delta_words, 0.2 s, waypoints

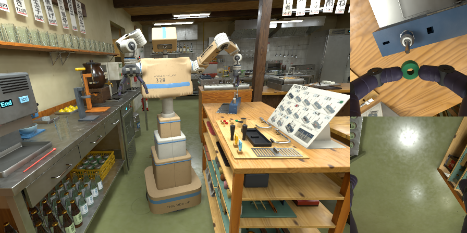R -234 156 966, 0 100 0, 97 0 25, 126, tips 0 -74 146, 0 74 147. L 500 233 1490, 1 100 0, 61 -1 79, 17, tips 0 19 130, 0 -14 130. Base. Camera 1296, -1 30 95, 100 4 0

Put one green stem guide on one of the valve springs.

R right 0 tipaway 0 L right 1 down 18 near 3 tipaway 0 close 15t500497499i500505498 B500500500
